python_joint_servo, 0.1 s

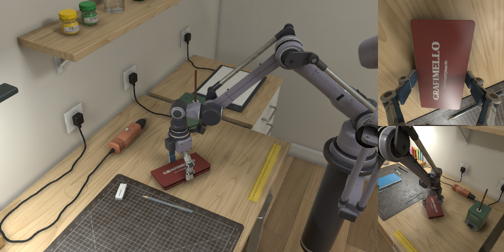R joints -21 55 138 3 93 139, 494 207 18, -7 3 -100, -88 47 8, 94. Camera 73 1006 888, 35 -71 -60, -88 -47 3
arm.servo_j([-0.372, 0.959, 2.411, 0.056, 1.623, 2.433])
arm.gripper.move(0.094)

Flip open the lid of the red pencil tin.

arm.servo_j([-0.380, 0.968, 2.395, 0.045, 1.642, 2.189])
arm.gripper.move(0.080)
